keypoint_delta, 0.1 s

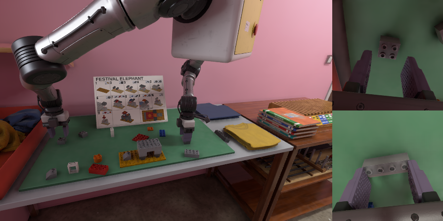R 116 442 740, 0 100 0, 18 0 -98, 56. L -480 418 681, 0 100 0, 97 0 26, 46. Base. Camera 486, 2 38 92, 100 -4 0

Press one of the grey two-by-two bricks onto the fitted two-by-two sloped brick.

R500501500502500490498500509 L500500500500499500500499500 B500500500
